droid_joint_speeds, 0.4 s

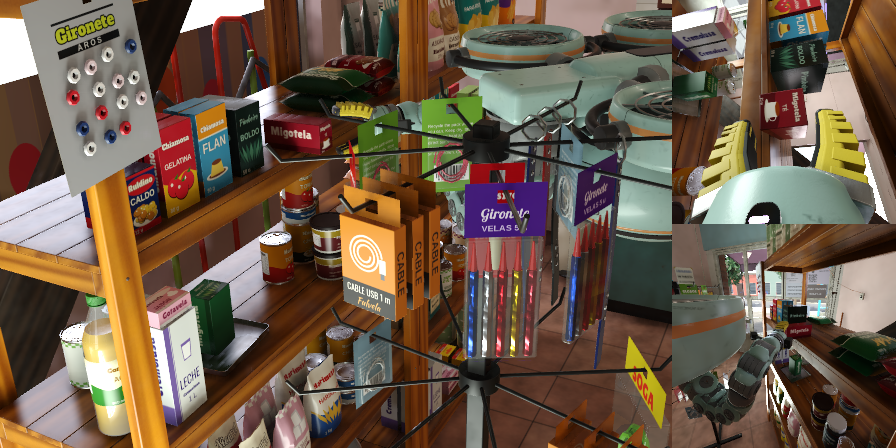R joints 89 16 1 28 94 -31 -109, 499 -305 417, 100 8 -5, 5 -1 100, 61. Torso joints 690. Camera 889 1190 898, -22 -89 -40, -96 26 -5

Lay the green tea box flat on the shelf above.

[-0.10, 0.02, 0.13, 0.15, -0.16, 0.00, 0.66, 0.92, 0.000]
